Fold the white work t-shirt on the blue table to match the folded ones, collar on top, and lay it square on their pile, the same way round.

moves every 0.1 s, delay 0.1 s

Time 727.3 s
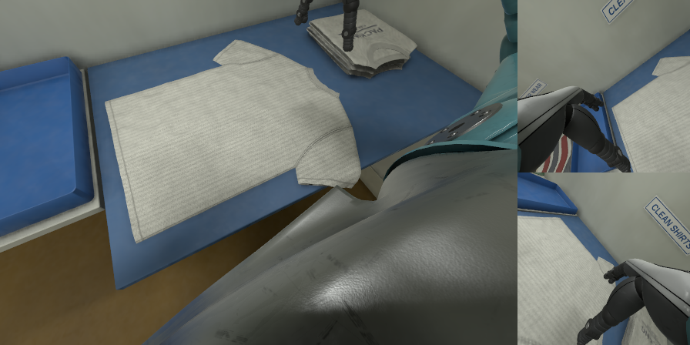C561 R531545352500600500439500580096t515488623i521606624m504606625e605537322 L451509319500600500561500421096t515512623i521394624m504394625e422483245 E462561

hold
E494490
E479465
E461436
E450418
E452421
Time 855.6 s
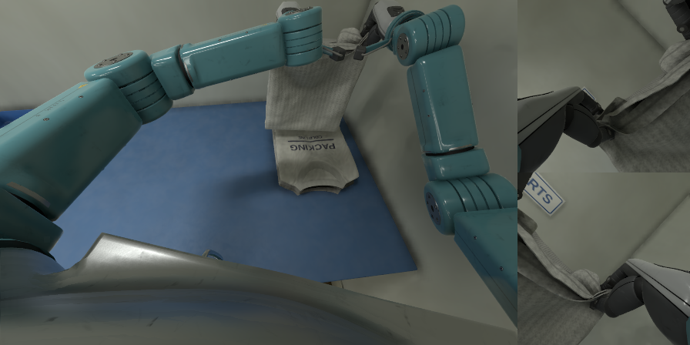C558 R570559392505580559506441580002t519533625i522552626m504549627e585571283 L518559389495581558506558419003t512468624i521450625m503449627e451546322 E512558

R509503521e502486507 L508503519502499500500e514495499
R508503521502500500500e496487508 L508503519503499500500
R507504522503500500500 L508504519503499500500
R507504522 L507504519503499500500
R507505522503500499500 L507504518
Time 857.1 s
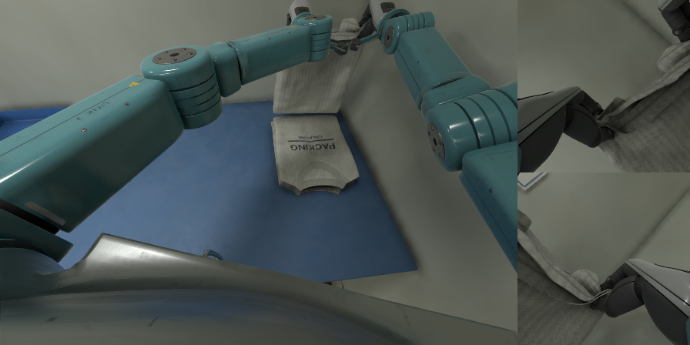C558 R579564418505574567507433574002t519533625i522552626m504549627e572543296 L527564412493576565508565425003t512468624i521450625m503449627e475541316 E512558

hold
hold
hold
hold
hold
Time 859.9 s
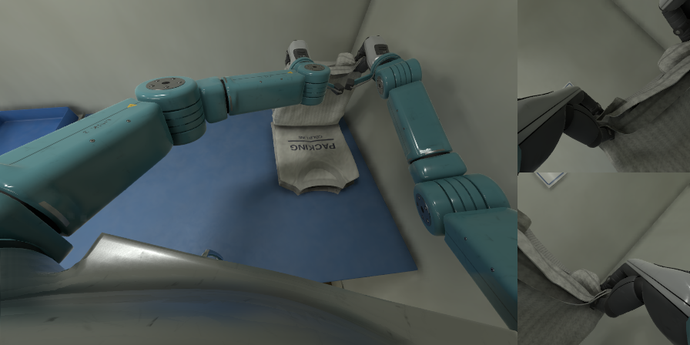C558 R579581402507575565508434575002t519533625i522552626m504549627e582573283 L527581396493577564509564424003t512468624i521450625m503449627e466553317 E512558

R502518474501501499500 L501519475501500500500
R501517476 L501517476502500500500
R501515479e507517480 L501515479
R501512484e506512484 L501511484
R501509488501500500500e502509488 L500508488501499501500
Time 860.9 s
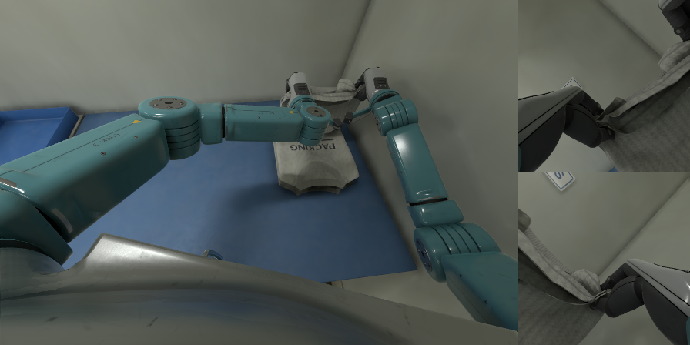C558 R580592387508574567508433574002t519533625i522552626m504549627e586588267 L528592382493574567508567426003t512468624i521450625m503449627e463561316 E512558

hold
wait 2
R500504496 L500503496
R501508491 L500508491
R501512485 L500513486501500500500
R502516481501499500500 L500516482502501500500
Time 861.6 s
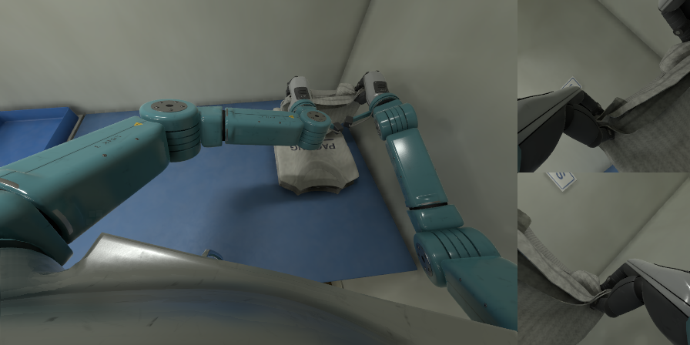C558 R580594385508574567508433574002t519533625i522552626m504549627e586589266 L528595379493574567508567426003t512468624i521450625m503449627e462562315 E512558

R502520477502498500500 L501520477
R502523474 L501523475501500501500
R502524474501499500500 L502524474502500501500e503513492
R501523475502499500500 L501523475502501500500
R501523477502499500500 L501522476
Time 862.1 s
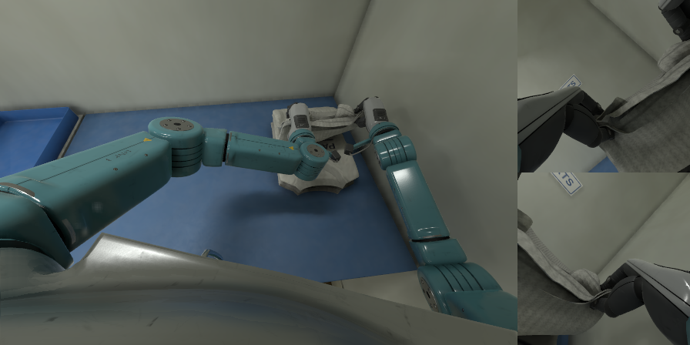C558 R580606372506572569506431572002t519533625i522552626m504549627e588597252 L528606367493572569507569428003t512468624i521450625m503449627e462569312 E512558

R501523477502499499500 L501523476501500500500
R502523478 L501523477502501500500
R501523479501499500500 L501522479502501500500
R501520481502499500500 L501520481
R501519483 L501519483501500500500e502517485
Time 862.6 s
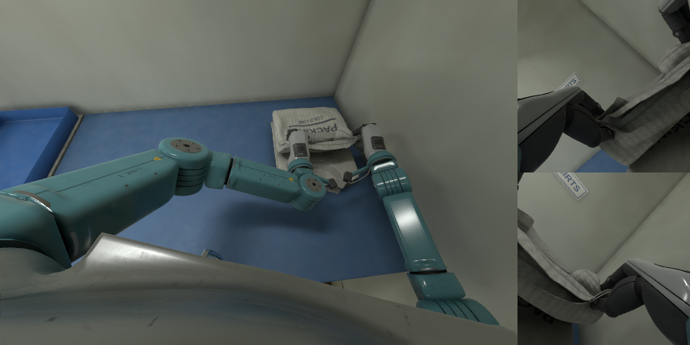C558 R581618360505570571505429570002t519533625i522552626m504549627e585602238 L529618355495570571506571430003t512468624i521450625m503449627e464577306 E512558

R501518485501500500500 L500517485e500519483
R500516487501499500500 L500516487501500501500e500518483
R501515488 L500515488e501516484
R501514489 L501514489501500500500e500515484
R501511492501500500500 L501511492e500511487
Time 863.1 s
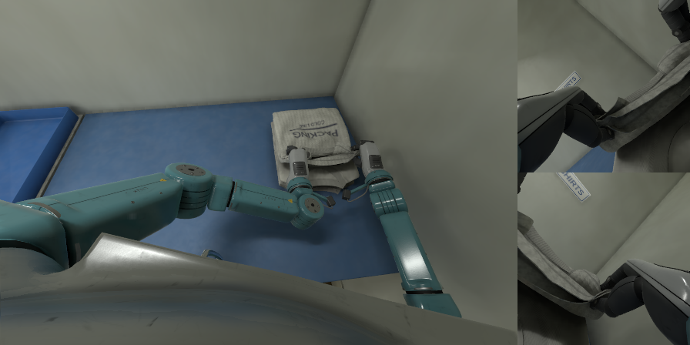C558 R581626353504569572504428569002t519534625i522552626m504549627e582605230 L529626348494569572505572431003t512468624i521450625m503449627e464586298 E512558

R500508494 L500508494501500500500e500508490
R500506496 L500506496e500506492
R501504498 L500504497e499505494
R501502499 Le499503496
hold
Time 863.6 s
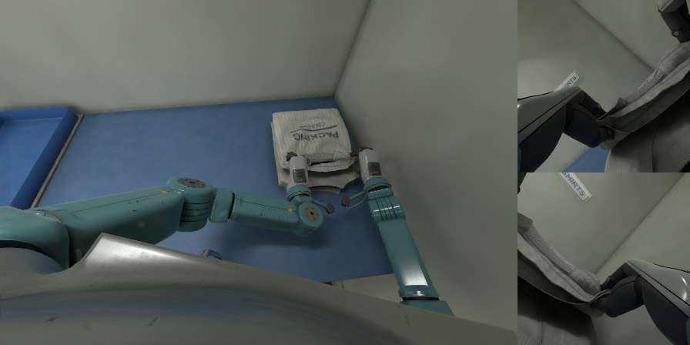C558 R581630350504568573504427568002t519533625i522552626m504549627e579606227 L529630345494568573505573432003t512468624i521450625m503449627e465590292 E512558

R500500500500499500500
hold
R500500500
hold
hold
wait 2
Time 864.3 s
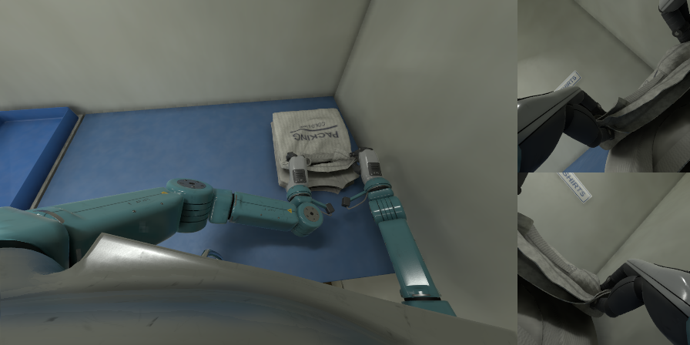C558 R581630350503568573503427568002t519533625i522552626m504549627e580606227 L529630345494568573505573432003t512468624i521450625m503449628e465591292 E512558

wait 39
R500501499 L500501500
R500502498 L499502499e498503496
R500504497 L499504498500501500500e497505494
R500505496499501500500 L499505499499501500500e497505494
R500506496 L499505499
R500505496499500500500 L499505498
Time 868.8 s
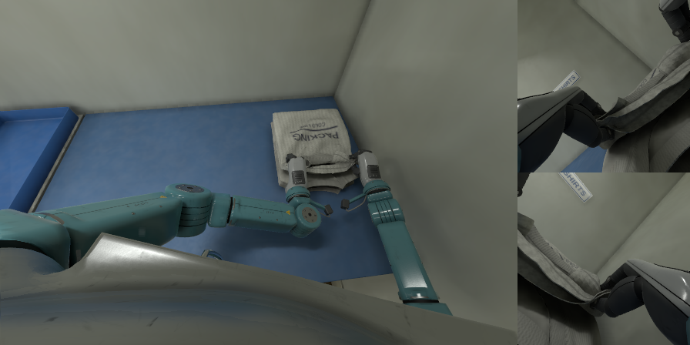C558 R581632349503569572504428569002t519533625i522552626m504549627e579606227 L529632345495569572504572431003t512468624i521450625m503449628e464592290 E512558

R500504497 L500504499500501500500
R500503498 L500503499
hold
hold
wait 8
R501500500498501499500t501537483i496474487m501488492 L500500500498501499500t507463484i497522489m502515491
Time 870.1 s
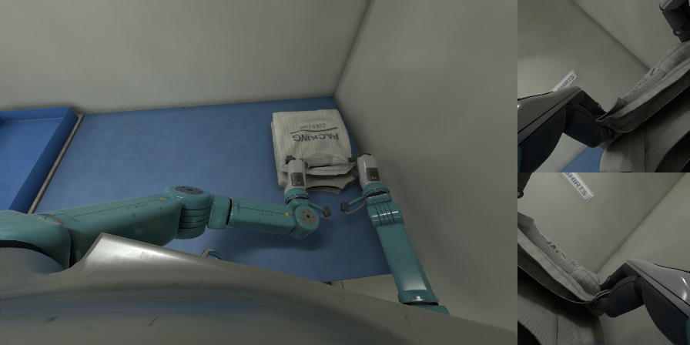C558 R581634347503569572504428569002t519533625i522552626m504549627e579606226 L529634344496569572504572431003t512468624i521450625m503449628e463593289 E512558

R500500500497501499500t498516494i499496498m500505498 L500500500496502499500t504483495i499502498m501497498
R500500501496502499500t496487500i500522501m500528501 L499500501495503499500t503512500i500477501m500474500
R500500501494502499500t496476499i500531499m501536500 L499500501494504499500t502525500i500469501m500467500
R499499501493502498500t497471499i499529498m501529498 L500500501493504498500t502529500i499472499m500472498
R499499501493503498500t499481499i499519497 L500500501493504498500t501519499i500480498m501486497
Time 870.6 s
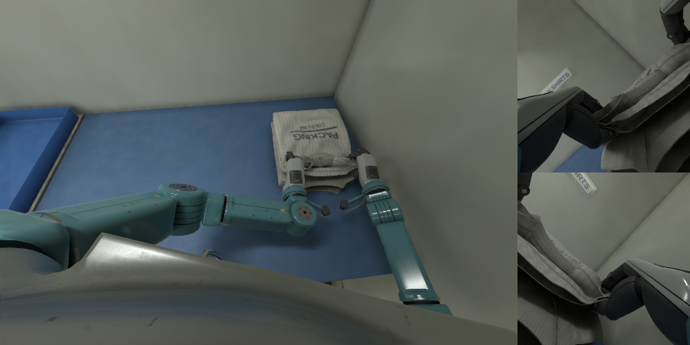C558 R581634347506573568504432573016t517531625i522561627m504564627e580606226 L529634344499573568502568427017t514469624i521440626m504435628e459593291 E512558

R499500500493503499500t500492499i499507499m500503498 L500500501492504498500t501507499i500492499m500497498
R499500500493503499500i500501500 L499500501492504498500t500503500i500497500
R500500500493503498500m500499501 L500500501493505498500t500502500
R499500501493502498500t500499501 L500500501493505499500i500501500
R499500501493502498500 L499500501493504499500
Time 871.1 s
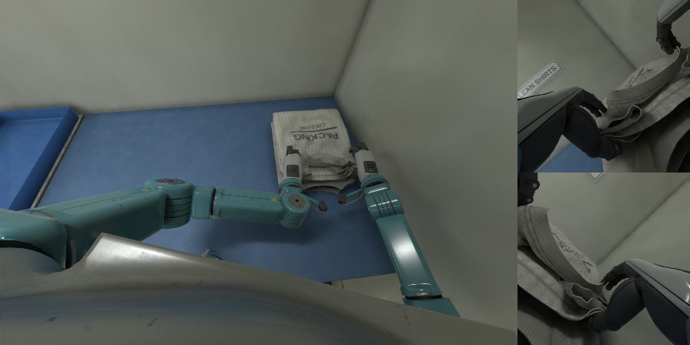C558 R581634347512582557507443582061t515508624i521585625m504585625e582605228 L529634344508583556498556417062t515492624i521415625m504415625e453592294 E512558

R500500500493502498500e506498507 L500500501494504498500t501500500
R499500500494502499500 L500500501494504498500t500499500
R499500500494502499500t500501500 L500500500494504499500t500498500
R499500500493502498500 L500500500494505499500
R499500500493502498500 L500500500494505499500e491494507
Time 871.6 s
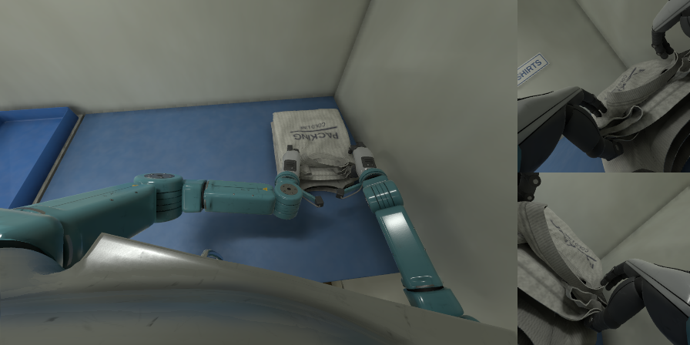C558 R581634347516588546508453588061t515508625i521584625m504585626e583604232 L529634344513588545492546412061t516492624i521416625m504415625e448591297 E512558

R499500500493502499500 L500500500494504499500
R499500500493502498500 L500501500494504499500
R499500500494502498500 L500501500493504498500
R499501500494502499500 L501500499494504498500
R499500500495501499500 L501500499495504499500
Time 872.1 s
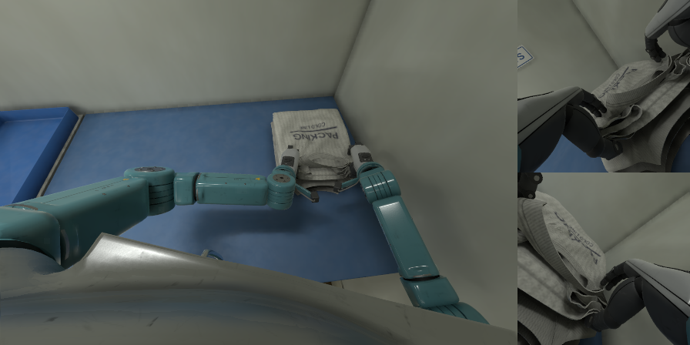C558 R581635346521592534510463592061t515509625i521584625m504585626e583603237 L530635344518592534486537408060t516491624i521416625m504415625e444589299 E512558

R500500500496501499500
R500500500 L500500500498501500500
hold
hold
hold
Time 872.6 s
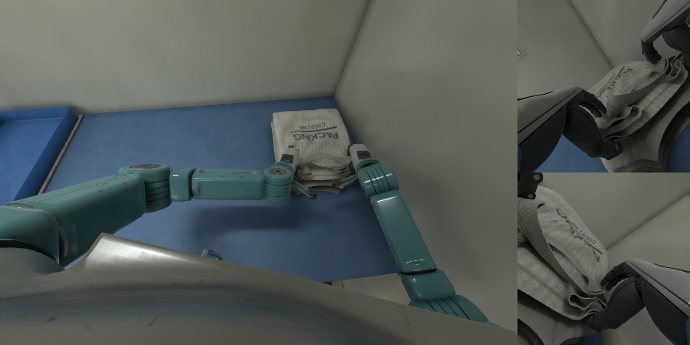C558 R581635346522593528511469594061t515509625i521584625m504585626e583603239 L530635343521594527482531406060t515491624i521416625m504415625e443588300 E512558

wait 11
R500500497 L500500498
R499500495 L501500495
R499501491499500500500 L501501492
R499501488 L502501489499500500500
R499501486499500500500 L502501486498500500500
R499500486498500500500 L502500485
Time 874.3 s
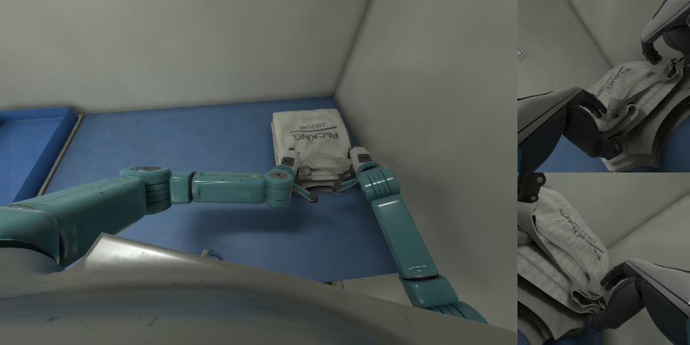C558 R580635343522594527511470595061t515509625i521584625m504585626e583604236 L530635340521594526482530406060t515491624i521416625m504415625e443589299 E512558

R499500485 L502500485499500500500e501501499
R499500485499500500500 L501500485498500501500e501501499
R500501484499500500500 L502500485e501503497
R500500483 L502500484499501500500e501504495
R500500482 L503500482e501504495
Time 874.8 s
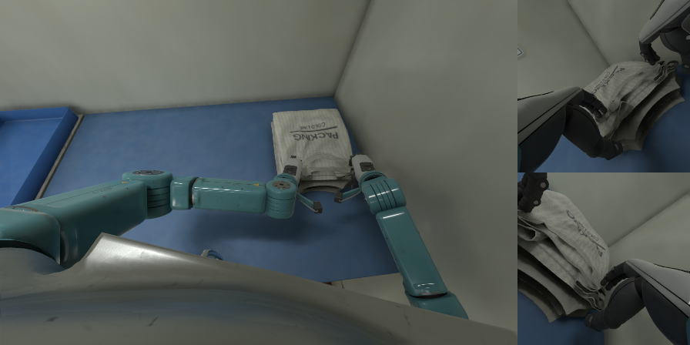C558 R580635334522594525511472595061t515509625i521584625m504585626e584604229 L531635332520595524482527406060t515491624i521416625m504415625e443590298 E512558

R500500482 L503500481500501500500
R501501482e507498484 L503500482500501500500
R501500483e507497484 L501500484499501500500
R500500485 L500501486
R500500486 L499500488499501501500
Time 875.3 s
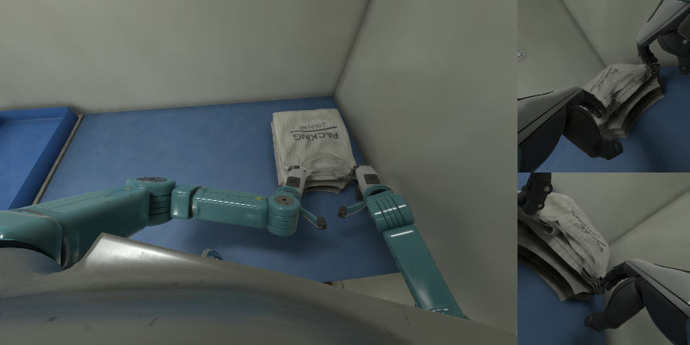C558 R580635325522594525511472595061t515509625i521584625m504585626e587603220 L532635322521595523480527406060t515491624i521416625m504416625e444593295 E512558

R500500488 L498500492499502501500
R500500490501500500500 L495499495499503501500
R499499492502501500500 L492498497499504501500
R499497492503501499500 L491496498499504502500
R499494493503501499500 L489494498499504502500
